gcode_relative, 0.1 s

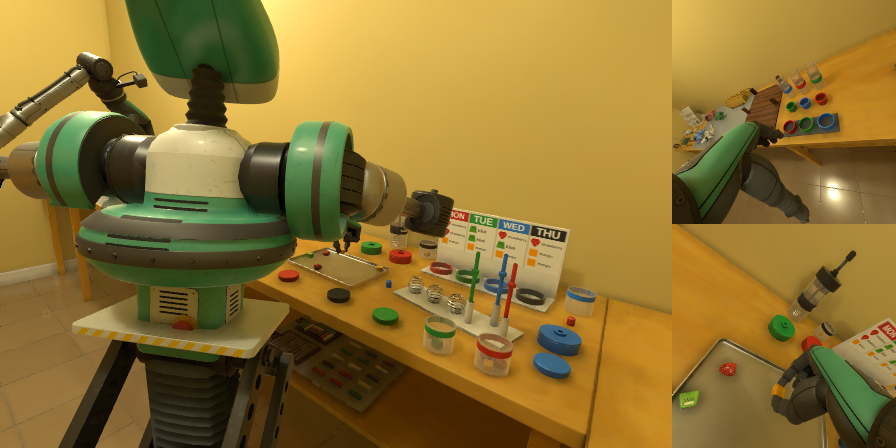R 534 -182 55, 1 0 -100, 75 -66 1, 7, tips 15 29 124, 16 58 125, 7 44 74, -10 40 66, -21 39 59. L 378 382 340, 0 0 -100, -100 0 0, 96, tips 15 12 123, 21 -106 124, 4 -106 125, -13 -107 122, -28 -104 102. Base. Camera -507 -305 408, 96 14 -25, 15 -99 5

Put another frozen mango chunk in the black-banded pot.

T1 G91 G1 X6.8 Y-13.5 Z8.2 A0.0 B0.0 C0.0 S0.0
T1 M100 (thumb) 0.0 1.0 -0.1
T1 M100 (little) 1.0 0.0 -0.1
